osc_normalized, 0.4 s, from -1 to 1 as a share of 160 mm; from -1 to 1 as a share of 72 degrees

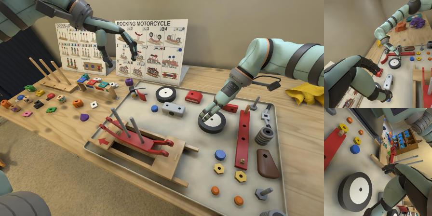R 579 38 83, 14 24 -96, -87 50 0, 81, tips 13 -26 94, 18 105 94, 4 105 95. L 501 303 286, -24 -24 -94, -70 71 -1, 53, tips 13 -6 104, 17 -72 106, 3 -72 105. Base. Head 25 31. Camera 237 39 453, 58 36 -73, 40 -91 -13

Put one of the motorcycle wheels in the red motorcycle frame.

[-0.001, 0.003, -0.121, 0.002, 0.005, -0.005, -1.00, 0.000, 0.000, 0.000, 0.000, 0.000, 0.000, 0.000, 0.000, 0.000, 0.000, 0.000, 0.002, 0.003, 0.004, 0.004, -0.31, 0.000, 0.000, 0.000, 0.000, 0.000, 0.000, 0.000, 0.000, 0.000, 0.000, 0.000, 0.000, 0.000, 0.000]
